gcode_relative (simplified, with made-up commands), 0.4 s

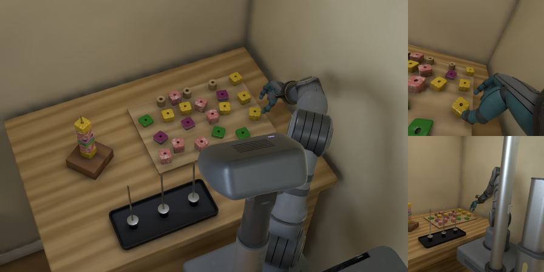R 516 -215 71, 16 41 -90, 93 -36 0, 26, tips 13 12 104, 12 66 106, 5 36 62. Base. Camera -440 434 1368, 56 -27 -79, -41 -91 2

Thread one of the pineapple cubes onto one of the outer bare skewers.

G91 G1 X5.8 Y15.1 Z-21.1 A0.0 B0.0 C-0.3 S26.8
